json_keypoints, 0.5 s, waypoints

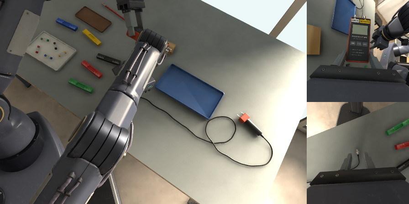R 429 200 877, -38 -12 -92, -35 94 2, 36. L 518 384 962, -6 -76 -64, -62 -48 62, 65. Camera 372 -129 1572, 17 36 -92, 94 -33 4
{"right": {"points": [474.5, 215.1, 986.9, 438.6, 174.0, 876.4, 419.2, 226.5, 877.4]}, "left": {"points": [525.1, 475.6, 1038.9, 492.2, 363.7, 988.1, 544.7, 404.1, 935.5]}}

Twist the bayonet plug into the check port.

{"right": {"points": [473.2, 222.5, 983.0, 439.8, 178.9, 872.7, 419.0, 230.8, 872.7]}, "left": {"points": [525.5, 488.3, 1042.1, 495.5, 377.6, 990.7, 540.6, 413.0, 942.6]}}
